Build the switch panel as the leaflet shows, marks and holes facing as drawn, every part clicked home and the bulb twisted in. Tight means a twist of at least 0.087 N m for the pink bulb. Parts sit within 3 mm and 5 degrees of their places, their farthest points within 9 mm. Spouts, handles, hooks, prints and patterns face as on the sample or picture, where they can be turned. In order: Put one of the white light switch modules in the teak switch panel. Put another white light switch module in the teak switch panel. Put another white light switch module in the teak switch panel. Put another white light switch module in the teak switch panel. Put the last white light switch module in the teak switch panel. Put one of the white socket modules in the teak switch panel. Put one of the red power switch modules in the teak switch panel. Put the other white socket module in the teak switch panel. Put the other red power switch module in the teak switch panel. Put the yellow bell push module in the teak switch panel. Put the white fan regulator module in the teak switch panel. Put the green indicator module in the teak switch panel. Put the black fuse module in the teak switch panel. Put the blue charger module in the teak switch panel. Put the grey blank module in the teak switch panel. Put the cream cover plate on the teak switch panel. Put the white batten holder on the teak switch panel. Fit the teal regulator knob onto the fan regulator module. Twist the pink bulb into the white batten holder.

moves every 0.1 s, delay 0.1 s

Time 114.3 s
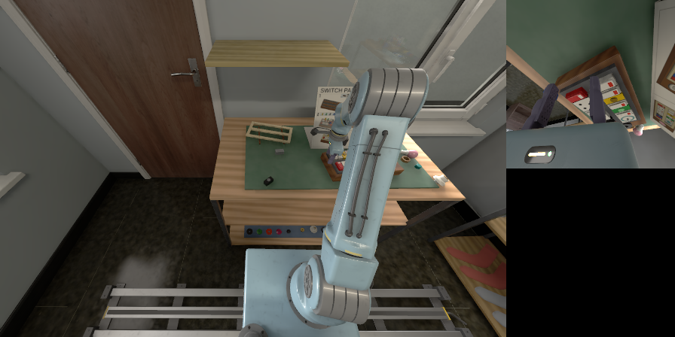C550 R585643383500600500524500597051e560544322

R449505482499515500500
R451505483499515500500
R449506482500515500500
R450506481500515500500
R449506481499515500500
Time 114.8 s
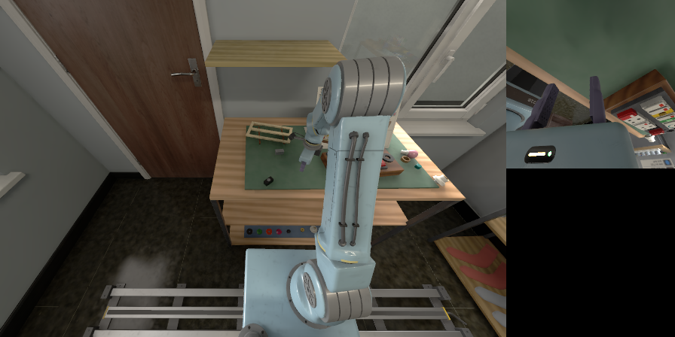C550 R558646374500600500551499586051e543539316

R450505483499515500500
R450507483500515500500
R457508484500513500500
R464508487500510500500
R476508492500507501500
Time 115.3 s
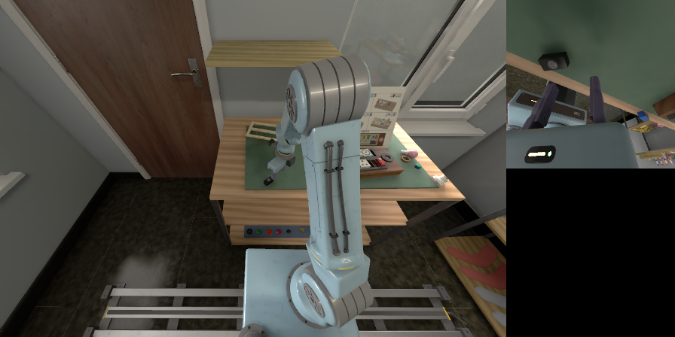C550 R531650364501600500572499569051e527537310

R487507496
R496504498500501500500
R498502499
hold
hold
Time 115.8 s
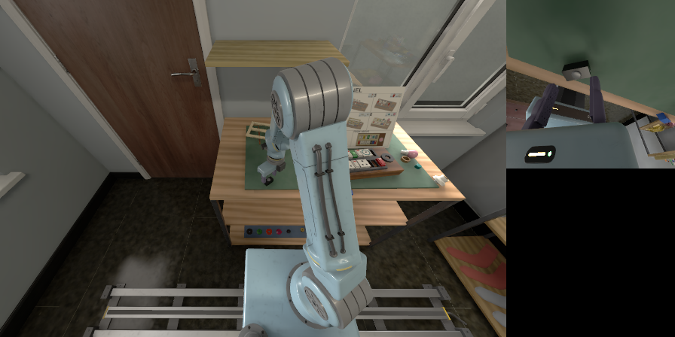C550 R524652362500600500577500564051e522538310

hold
R500508501e503504507
R499516501
R499515501
R499509500
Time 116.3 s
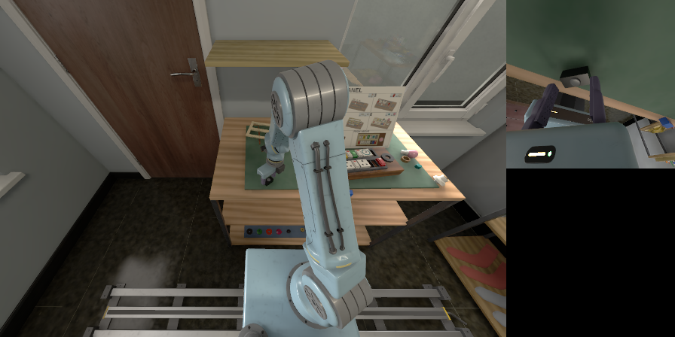C550 R524657362500600500577500564051e523540312

R500504500
hold
hold
R500500500500500500460
R500500500500500500460
R500500500500500500460
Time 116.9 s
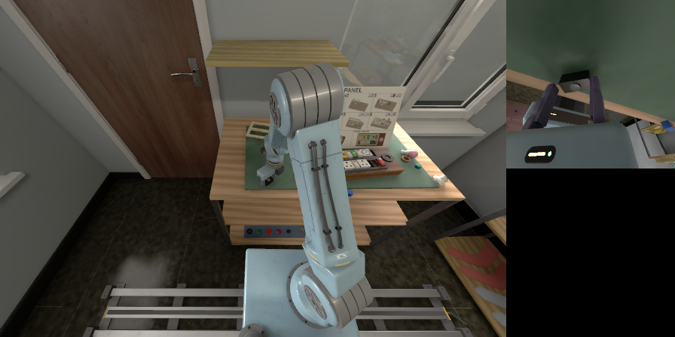C550 R524658362500600500577500564049e522541314

R500500500500500500460
R500500500500500500490
R500500500500500500490
R500499500500500500490
R501496500
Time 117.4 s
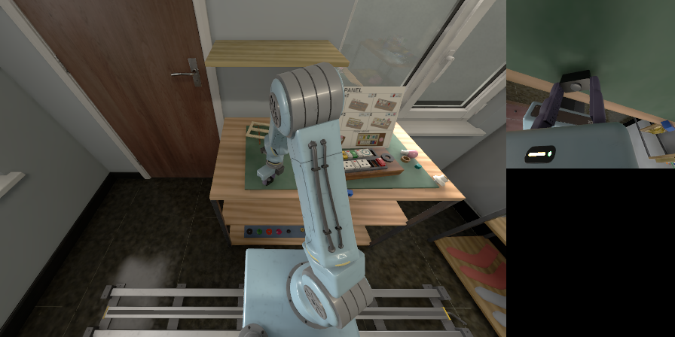C550 R524658362500600500577500564041e522541314

R503491500500499500500
R512487502500497500500
R523486504500494500500
R535486506500491501500
R543487507500489500500
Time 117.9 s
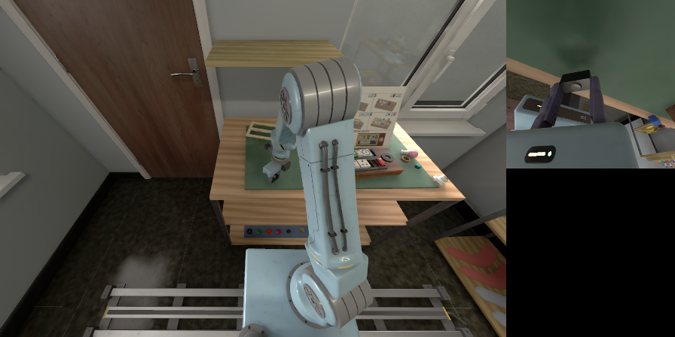C550 R531653363500600500572500569041e526539312

R549487509500488500500
R550489509500488500500
R551489509500487500500
R551490509500487500500
R550490509500487500500
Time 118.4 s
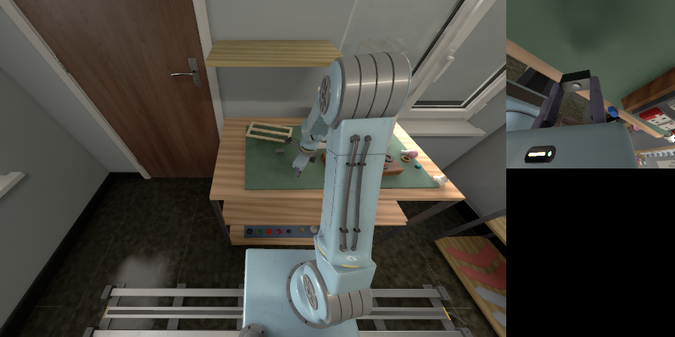C550 R557646368499600500554500584041e542537312

R550491509500487499500
R550490509500487499500
R551490509500488500500
R549491508500488500500
R550491509500487500500
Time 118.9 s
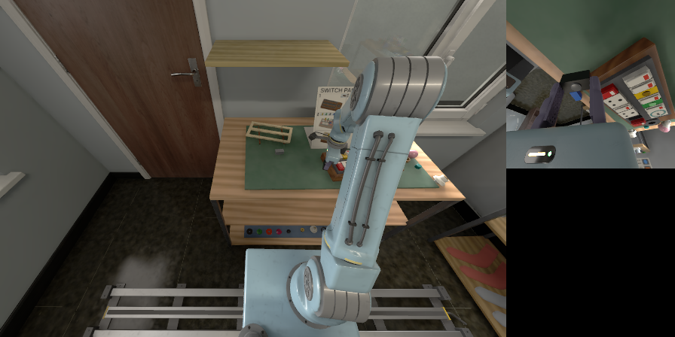C550 R585641372500600500533500594041e556538315

R550490509501487500500
R550490509501487500500
R550490509500487499500e531511504
R551493509500487499500e532514506
R552496508500487500500
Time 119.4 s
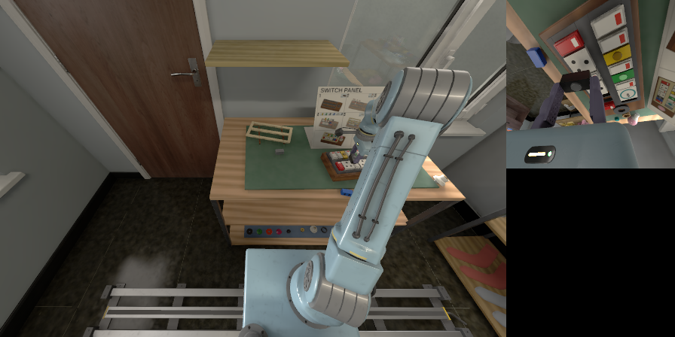C550 R615635377500600500506500600041e575545318

R550500509500487500500
R540507508501490500500
R531514505501492500500
R518515503
R507512502500498499500
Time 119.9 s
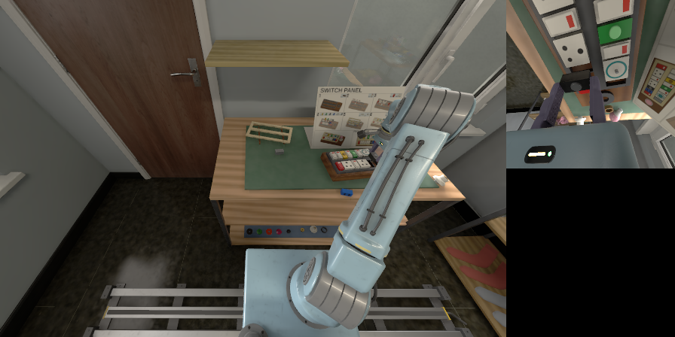C550 R634639380499600500489500599041e587553322

R501507500
R500503500500500500500
hold
hold
hold
hold
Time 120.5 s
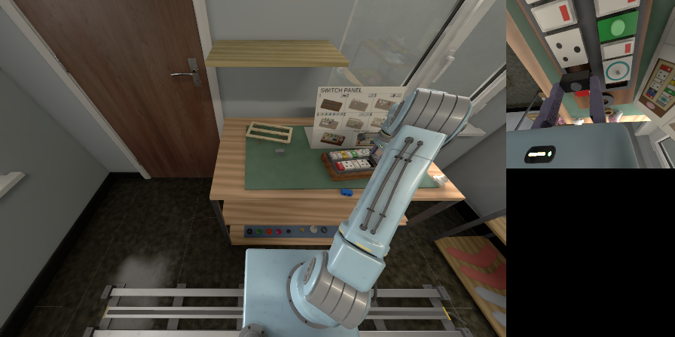C550 R635642381500600500488500599041e589556323

hold
R499504500
R498508500
R498511500
R499512499
R500514500
R501514500
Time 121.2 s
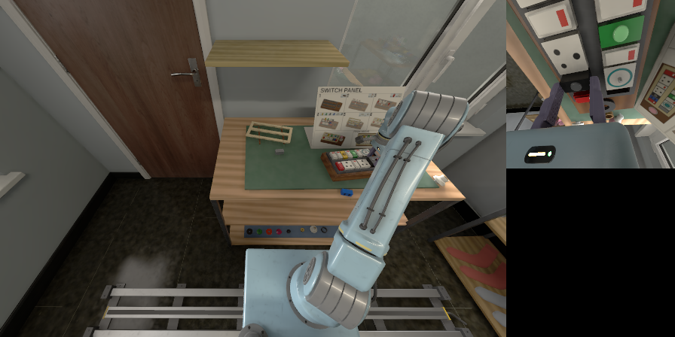C550 R635646381500600500488500599041e590557324

R500514500
R500514500
R500518501
R500521501
R500522501
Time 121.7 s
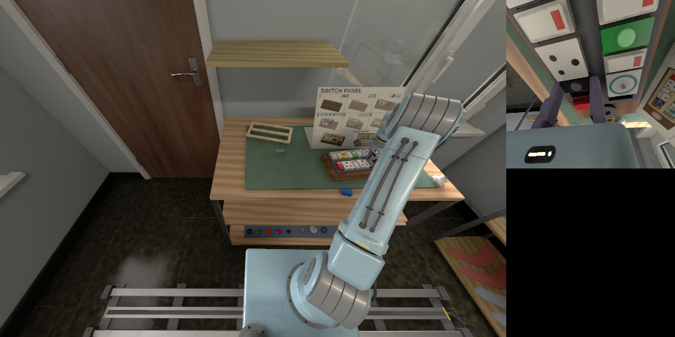C550 R635649381501600500488500599041e590558326

hold
hold
R500511501
R500502501501500501510
R500500501501500501506
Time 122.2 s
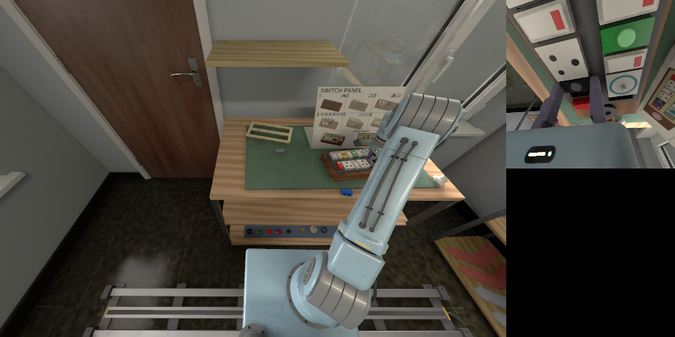C550 R635649381500600499488501599041e590558326

hold
hold
hold
R500500501
R500498502
R499492502
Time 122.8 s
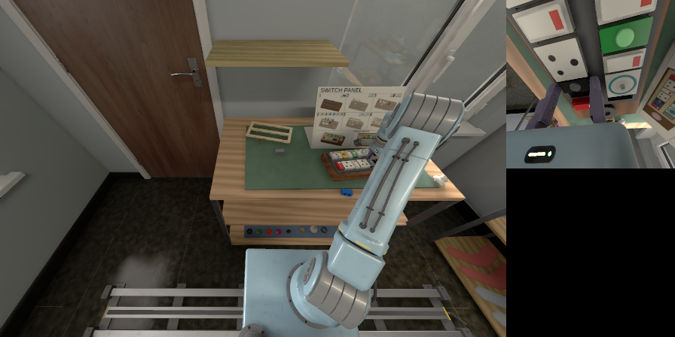C550 R635649381500600500488500599047e590558325

R499485500500499500500
R498481498500498499500
R496482495501495499500
R489487489502489500500
R483493482503483499504
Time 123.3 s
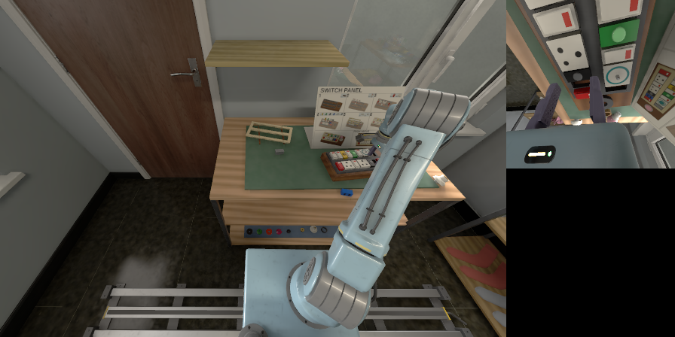C550 R634642380501600500485500599047e588554322

R475500476504477498500
R469505471504473498500
R468509467504471497500
R467512466504469496500
R467512467504469496500
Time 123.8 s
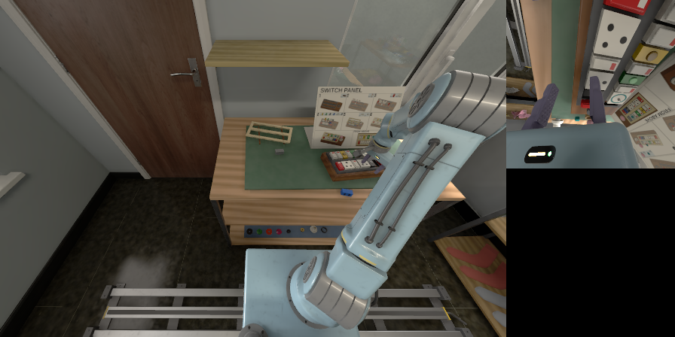C550 R620642367502600508443495582051e583541309

R466513467504469495500
R468513468504471495500
R472513472503474495500
R476512476503478496500
R481511483502483497500
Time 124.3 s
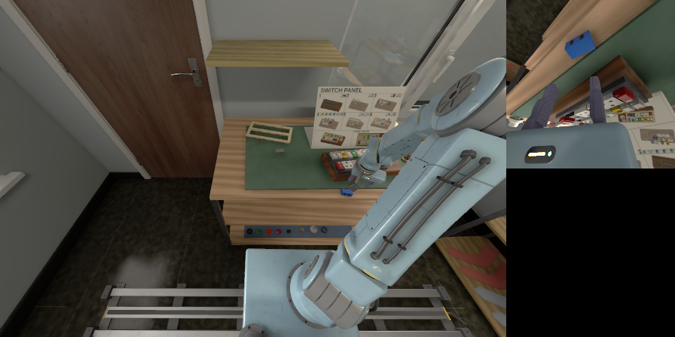C550 R603649350504598517408497539051e579534296

R489510490501490498500
R495508495500495499500
R498505498500498499500
hold
hold
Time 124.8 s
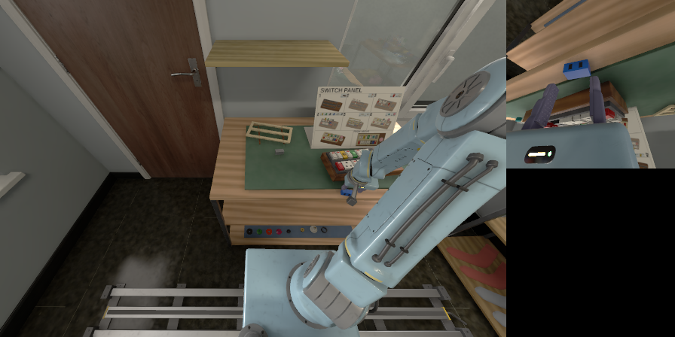C550 R597654344505598520402500522051e579533295

hold
hold
R501504501
R501508502
R502514503500501500500
R502517503
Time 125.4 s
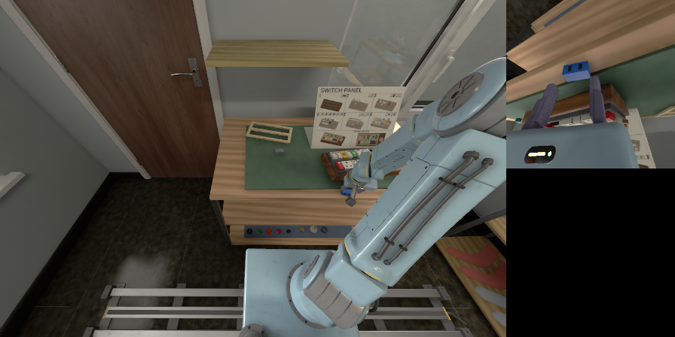C550 R597656345505598520402500522051e580535299

R502515503
R501510502
hold
R500502500500500500460
R500501500500500500460
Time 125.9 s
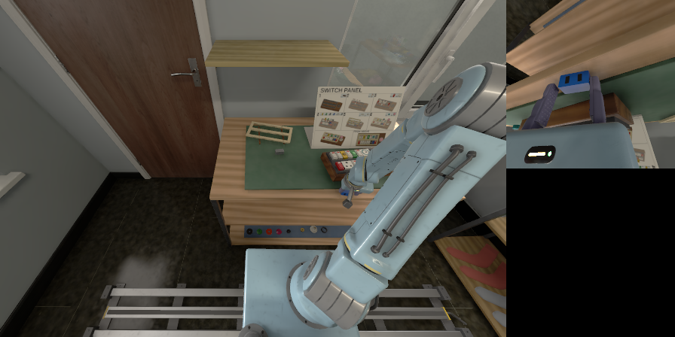C550 R598662346505598520403500523051e582538303

R500501500500500500460
R500500500500500500460
R500500500500500500490
R500500500500500500490
R500499500500500500490
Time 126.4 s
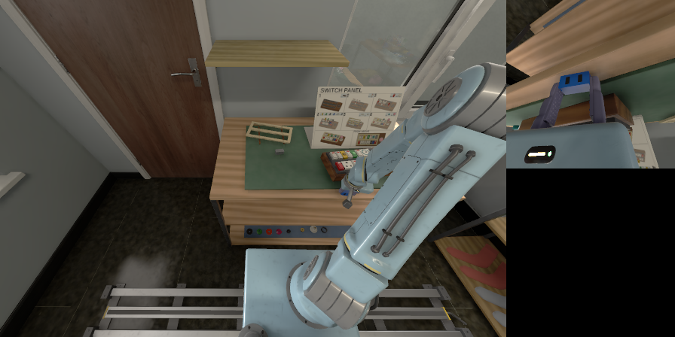C550 R598662346505598520403500523041e583538303

R500495500
R498491500499499499500
R492489498495495496500
R486489497492491493500
R481491496488489491500e463494509
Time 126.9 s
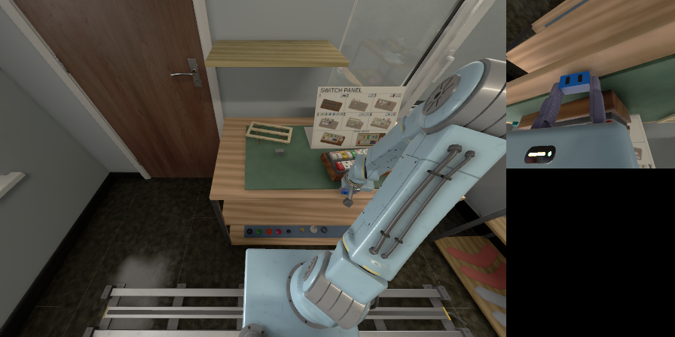C550 R595658346508598516402505518041e574535303

R479494496486487489500e465497511
R478495496483486488500e467500513
R475496497479483487500e467504517
R474497500475480487500e467510523
R476497507473479488500e469516529
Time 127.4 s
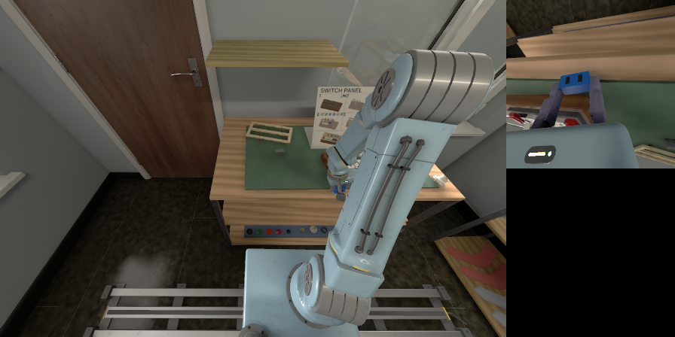C550 R585655344525597493404525490041e559535309

R481497515471481489500
R486497523470482491500
R491498529469483493500
R495500533469485494500
R498504534470487495500
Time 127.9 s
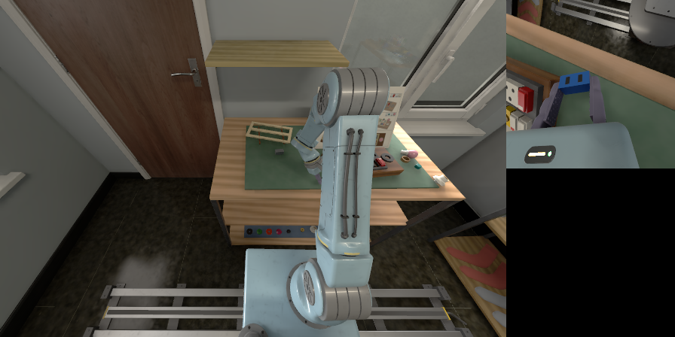C550 R575653353551576459421522443041e546548327

R499509527476490497500
R500514519483494498500
R500514510491497499500
R500511504496499500500
R500505500
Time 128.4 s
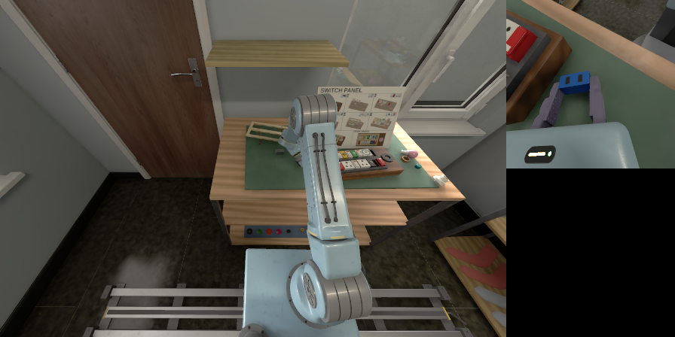C550 R575658366562553443432501427041e539567343

R501502500
hold
R501502500
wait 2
R501501500
R501500500500500501510
hold
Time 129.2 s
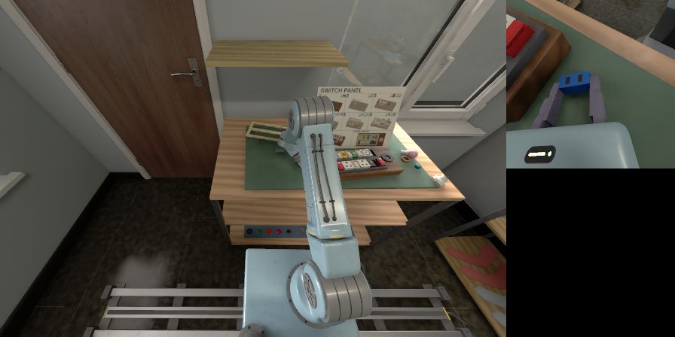C550 R574659366563553442432500427042e539569345

hold
hold
hold
R499500499
R498499499
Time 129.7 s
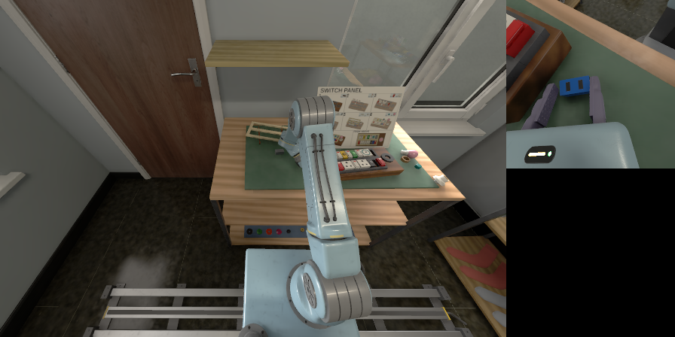C550 R575659366562553442432500427051e539569344

R493495504
R488491510
R487489511502500502500
R491491508504500505500
R496492504509500511500
